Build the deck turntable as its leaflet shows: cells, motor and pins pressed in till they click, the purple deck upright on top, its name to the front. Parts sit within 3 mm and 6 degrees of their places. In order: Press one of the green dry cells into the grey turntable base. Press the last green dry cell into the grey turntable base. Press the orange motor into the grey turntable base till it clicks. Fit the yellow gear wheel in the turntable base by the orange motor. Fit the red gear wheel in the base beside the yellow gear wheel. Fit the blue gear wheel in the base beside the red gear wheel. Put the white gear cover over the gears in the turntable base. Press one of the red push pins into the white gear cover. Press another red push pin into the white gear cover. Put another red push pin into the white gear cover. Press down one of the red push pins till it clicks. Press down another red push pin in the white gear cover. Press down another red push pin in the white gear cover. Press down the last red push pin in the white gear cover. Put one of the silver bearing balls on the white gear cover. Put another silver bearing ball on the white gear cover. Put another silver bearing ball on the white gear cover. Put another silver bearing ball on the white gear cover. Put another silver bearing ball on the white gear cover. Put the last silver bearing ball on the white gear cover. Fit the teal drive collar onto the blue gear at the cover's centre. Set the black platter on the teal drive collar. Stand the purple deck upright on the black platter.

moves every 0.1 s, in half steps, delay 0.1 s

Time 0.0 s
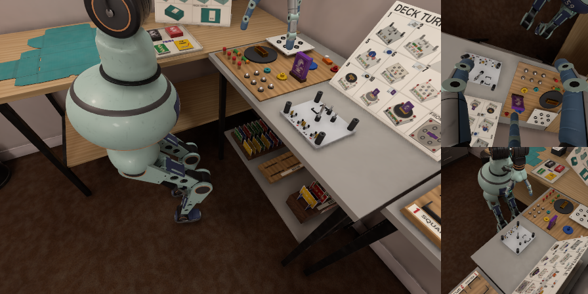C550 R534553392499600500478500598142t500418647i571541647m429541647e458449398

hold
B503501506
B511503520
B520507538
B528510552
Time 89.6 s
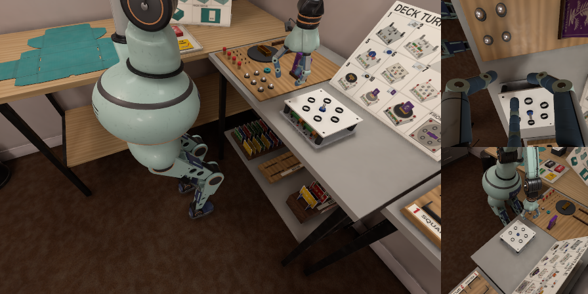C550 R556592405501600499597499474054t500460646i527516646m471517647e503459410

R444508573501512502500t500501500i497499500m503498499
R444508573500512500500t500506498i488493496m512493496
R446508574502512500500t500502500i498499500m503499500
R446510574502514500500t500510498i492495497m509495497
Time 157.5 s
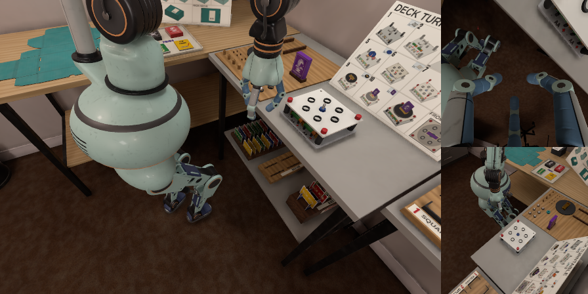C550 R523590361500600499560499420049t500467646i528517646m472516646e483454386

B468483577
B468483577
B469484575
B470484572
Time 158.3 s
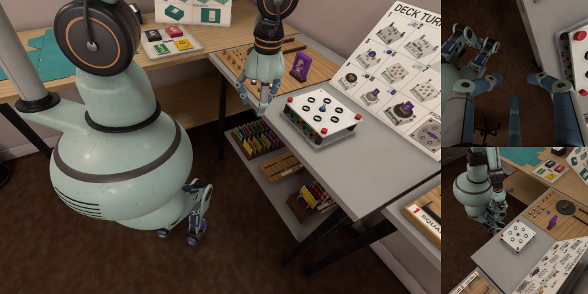C550 R524590365500600499588500453049t500467646i528517646m472516646e477454370

B484493537
B488495528
B492497517
B497498507
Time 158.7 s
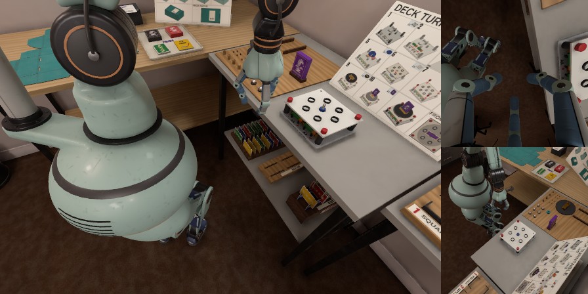C550 R524590366500600500593500463049t500467646i528517646m472516646e476454365

hold
hold
hold
hold
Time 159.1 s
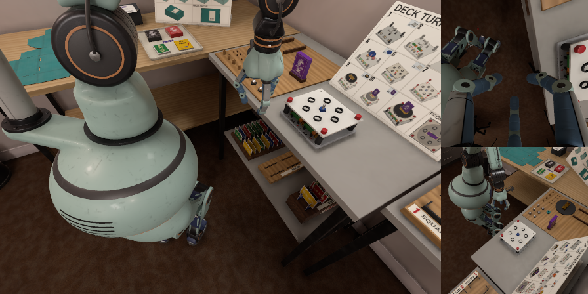C550 R524590366500600499593500463049t500467646i528517646m472516646e477454365

R493502519
R484502543
R474504568
R468506585502500500500
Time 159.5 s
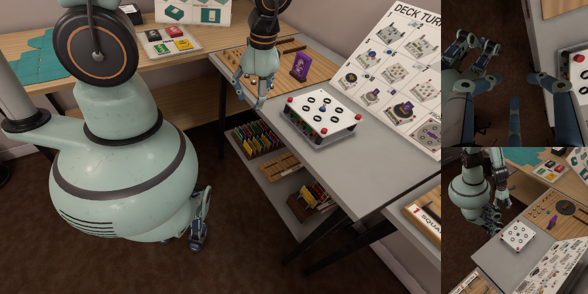C550 R522590372500600499593499463049t500467646i528517646m472516646e475454366

R466506593
R462506594
R453508594
R448510591
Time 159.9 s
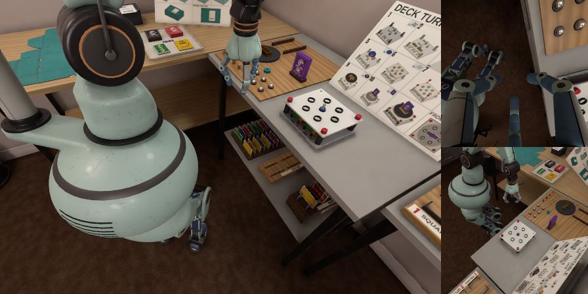C550 R514592392501600499593499463049t500467646i528517646m472516646e472455373

R442512581501500502500
R433516577
R426518569
R421518564
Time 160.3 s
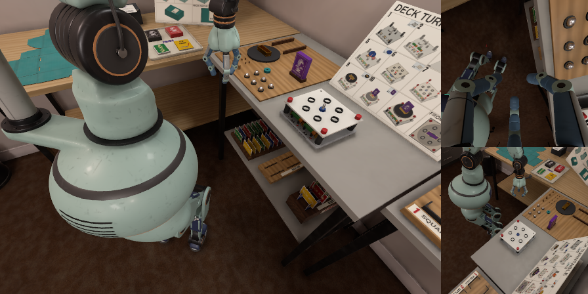C550 R500595410500600499593499463049t500467646i528517646m472516646e469456380

R416522558
R416530552
R419544547
R427558540
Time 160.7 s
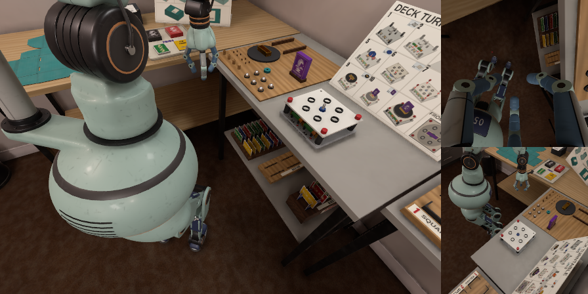C550 R483601422501600499593499463049t500467646i528517646m472516646e465459388

R441572533
R453584526
R467592519
R476598513
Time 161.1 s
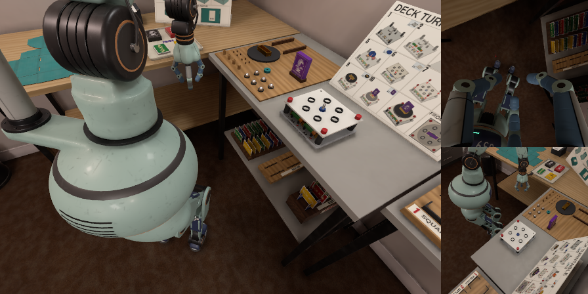C550 R471615428500600499593499463049t500467646i528517646m472516646e463469404

R486600507
R491604504
R491602502
R487602501
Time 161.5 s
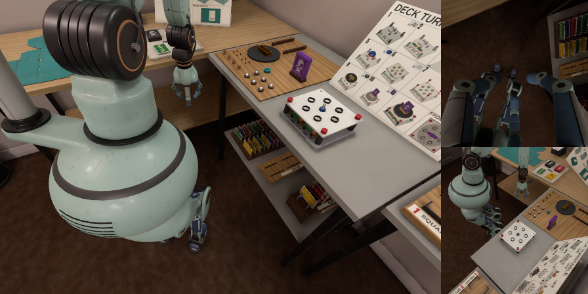C550 R468637430500600499593500463049t500467646i528517646m472516646e465487420

R487598503
R485600503
R483598502
R481598504
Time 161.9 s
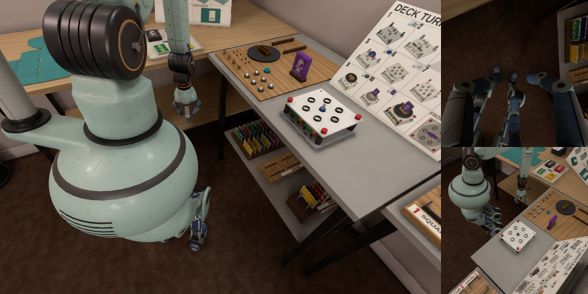C550 R465662431500600499593500463049t500467646i528517646m472516646e465509432

R480598506
R478596505
R476596505
R474596504
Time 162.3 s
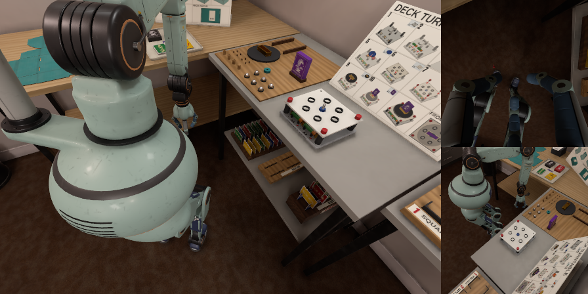C550 R460684432500600499593500463049t500467646i528517646m472516646e462532438

R472598506
R472594506
R472596506
R471596508
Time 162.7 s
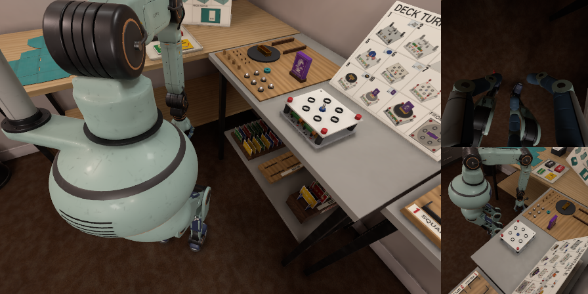C550 R454706433500600499593500463049t500467646i528517646m472516646e456553438

R472596506
R472592506
R478574505
R485550505
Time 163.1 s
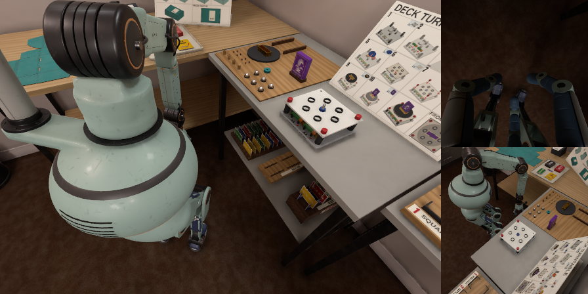C550 R448726434500600499593500463049t500467646i528517646m472516646e450574433

R491526504502500500500
R497510503
hold
hold
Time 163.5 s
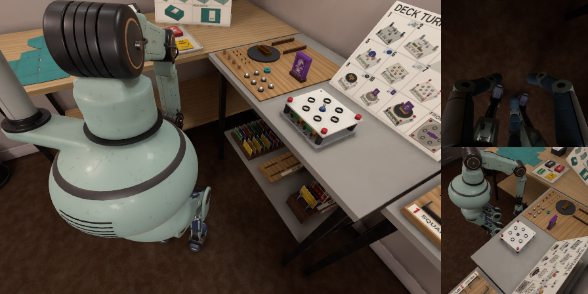C550 R447731434500600500593500463049t500467646i528517646m472516646e448581430

hold
hold
R484504498500498500500
R464510496
R442516493500496500500
